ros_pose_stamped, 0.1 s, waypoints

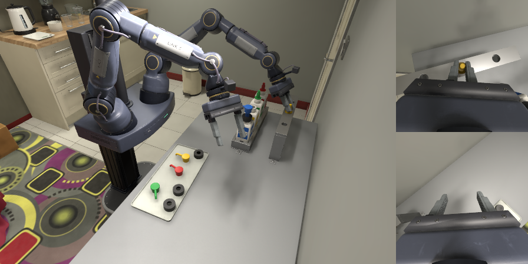R 611 -220 266, 50 -36 -79, -58 -81 0, 72. L 735 205 167, 58 -21 -79, -34 -94 0, 15. Base. Camera 766 -763 722, -35 71 -62, 90 44 0
right_pose: {position: {x: 0.6110, y: -0.2200, z: 0.2655}, orientation: {x: 0.900, y: -0.289, z: 0.311, w: 0.101}}
right_gripper: {position: 0.0716}
left_pose: {position: {x: 0.7350, y: 0.2048, z: 0.1670}, orientation: {x: 0.931, y: -0.163, z: 0.323, w: 0.055}}
left_gripper: {position: 0.0154}
base: {forward: 0.0000, left: 0.0000, turn_left: 0.000}

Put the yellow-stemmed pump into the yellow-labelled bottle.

right_pose: {position: {x: 0.6110, y: -0.2202, z: 0.2656}, orientation: {x: 0.900, y: -0.288, z: 0.312, w: 0.102}}
left_pose: {position: {x: 0.7346, y: 0.2044, z: 0.2230}, orientation: {x: 0.931, y: -0.159, z: 0.323, w: 0.056}}
left_gripper: {position: 0.0000}
base: {forward: 0.0004, left: 0.0002, turn_left: -0.001}
